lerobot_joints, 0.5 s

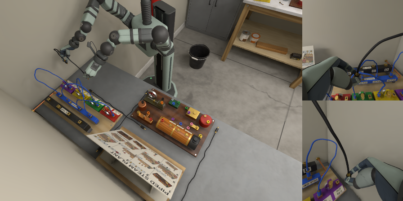R joints 145 10 31 94 41 7 49, 658 -156 215, 55 35 -76, 64 -76 11, 2, tips 13 30 105, 13 51 106, 5 38 52, -8 36 47. L joints 153 27 44 94 46 -6 28, 615 159 311, 42 -52 -75, -79 -61 -2, 3, tips 13 -29 104, 14 -50 105, 6 -38 52, -9 -36 47. Torso joints 651. Base. Camera 669 870 994, -29 -43 -86, -78 62 -5
{"right_j1.pos": 145.1, "right_j2.pos": 10.2, "right_j3.pos": 31.0, "right_j4.pos": 94.1, "right_j5.pos": 40.9, "right_j6.pos": 6.7, "right_j7.pos": 49.5, "right_grip.pos": 3, "right_thumb_x.pos": 12.8, "right_thumb_y.pos": 29.6, "right_thumb_z.pos": 104.8, "right_index_x.pos": 12.9, "right_index_y.pos": 50.8, "right_index_z.pos": 105.7, "right_middle_x.pos": 5.4, "right_middle_y.pos": 38.2, "right_middle_z.pos": 52.4, "right_ring_x.pos": -8.2, "right_ring_y.pos": 35.8, "right_ring_z.pos": 46.8, "left_j1.pos": 153.1, "left_j2.pos": 27.3, "left_j3.pos": 44.3, "left_j4.pos": 93.6, "left_j5.pos": 45.6, "left_j6.pos": -6.2, "left_j7.pos": 28.4, "left_grip.pos": 4, "left_thumb_x.pos": 12.7, "left_thumb_y.pos": -28.6, "left_thumb_z.pos": 104.1, "left_index_x.pos": 13.8, "left_index_y.pos": -50.2, "left_index_z.pos": 105.1, "left_middle_x.pos": 5.7, "left_middle_y.pos": -38.3, "left_middle_z.pos": 52.1, "left_ring_x.pos": -8.6, "left_ring_y.pos": -36.4, "left_ring_z.pos": 47.0, "t1.pos": 650.7, "forward.pos": 0.0, "left.pos": 0.0, "turn_left.pos": 0.0}

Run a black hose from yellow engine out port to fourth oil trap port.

{"right_j1.pos": 137.4, "right_j2.pos": -1.3, "right_j3.pos": 36.7, "right_j4.pos": 83.6, "right_j5.pos": 46.9, "right_j6.pos": 5.7, "right_j7.pos": 62.2, "right_grip.pos": 0, "right_thumb_x.pos": 13.7, "right_thumb_y.pos": 43.6, "right_thumb_z.pos": 99.7, "right_index_x.pos": 14.8, "right_index_y.pos": 37.3, "right_index_z.pos": 100.9, "right_middle_x.pos": 5.3, "right_middle_y.pos": 38.2, "right_middle_z.pos": 52.3, "right_ring_x.pos": -8.2, "right_ring_y.pos": 35.9, "right_ring_z.pos": 46.7, "left_j1.pos": 141.7, "left_j2.pos": 14.6, "left_j3.pos": 45.8, "left_j4.pos": 69.0, "left_j5.pos": 41.1, "left_j6.pos": -11.5, "left_j7.pos": 29.7, "left_grip.pos": 0, "left_thumb_x.pos": 15.7, "left_thumb_y.pos": -39.5, "left_thumb_z.pos": 100.1, "left_index_x.pos": 14.8, "left_index_y.pos": -39.2, "left_index_z.pos": 101.1, "left_middle_x.pos": 5.7, "left_middle_y.pos": -38.4, "left_middle_z.pos": 52.1, "left_ring_x.pos": -8.6, "left_ring_y.pos": -36.5, "left_ring_z.pos": 47.0, "t1.pos": 650.7, "forward.pos": 0.1, "left.pos": 0.0, "turn_left.pos": 0.0}
